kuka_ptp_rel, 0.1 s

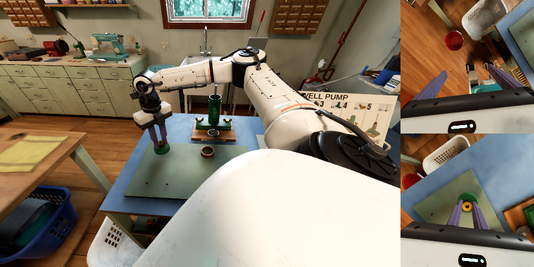R joints 102 53 -110 88 -82 80 40, 508 -332 69, 0 0 -100, -13 -99 0, 28. L joints 119 42 -82 114 122 -105 78, 338 158 288, 0 0 -100, 0 -100 0, 128. Torso joints 375. Base. Head -55 40. Camera 119 -70 493, 44 -62 -65, -82 -58 0

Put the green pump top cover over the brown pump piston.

R: PTP_REL {A1 1.83, A2 1.48, A3 0.79, A4 0.03, A5 0.54, A6 2.57, A7 -1.32}
R: GRIP(0.0)
